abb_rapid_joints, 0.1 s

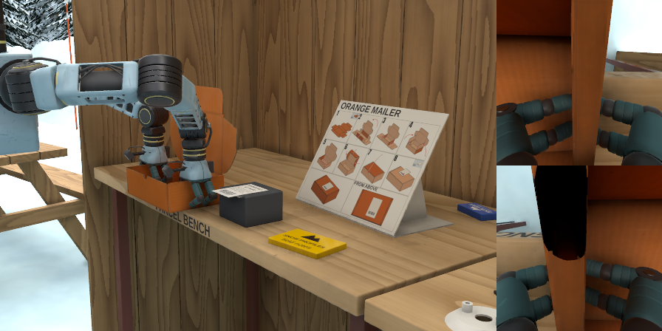R joints 98 46 -121 100 90 -66 -37, 469 -222 856, 1 -3 -100, 0 100 -3, 3, tips 19 -10 107, 19 9 107, -19 9 107, -19 -10 108. L joints 87 14 -105 83 87 -78 -20, 469 26 862, 1 7 -100, 0 100 7, 6, tips 19 9 105, 19 -13 106, -19 -13 107, -19 9 103. Torso joints 702. Base. Camera -295 -1544 1289, 56 80 -20, 82 -58 0
T_ROB_R: MoveAbsJ [98.4,45.9,-121.1,100.1,90.3,-65.7,-36.9], vmax, fine, tool0;
T_ROB_R: g_MoveTo 2.5;
T_ROB_R: Set_thumb [18.6,-10.1,107.3];
T_ROB_R: Set_index [18.6,8.6,107.2];
T_ROB_R: Set_middle [-18.6,8.6,107.5];
T_ROB_R: Set_ring [-18.6,-10.1,107.9];
T_ROB_L: MoveAbsJ [86.6,13.5,-105.1,82.9,86.9,-77.7,-19.6], vmax, fine, tool0;
T_ROB_L: g_MoveTo 5.8;
T_ROB_L: Set_thumb [18.6,9.4,105.2];
T_ROB_L: Set_index [18.6,-12.6,106.5];
T_ROB_L: Set_middle [-18.6,-12.6,107.0];
T_ROB_L: Set_ring [-18.6,8.6,102.9];
Set_torso [701.7];
Set_base [0.0,0.0,0.0];

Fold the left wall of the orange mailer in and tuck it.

T_ROB_R: MoveAbsJ [97.6,45.4,-121.4,99.4,89.9,-64.9,-37.0], vmax, fine, tool0;
T_ROB_R: g_MoveTo 0.0;
T_ROB_R: Set_thumb [18.6,1.8,97.3];
T_ROB_R: Set_index [18.6,-8.6,90.1];
T_ROB_R: Set_middle [-18.6,-7.7,90.6];
T_ROB_R: Set_ring [-18.6,8.8,89.7];
T_ROB_L: MoveAbsJ [86.1,12.0,-107.2,80.7,87.6,-76.0,-20.3], vmax, fine, tool0;
T_ROB_L: g_MoveTo 5.9;
T_ROB_L: Set_thumb [18.6,9.8,106.3];
T_ROB_L: Set_middle [-18.6,-12.7,106.6];
T_ROB_L: Set_ring [-18.6,8.6,105.9];
Set_torso [700.5];
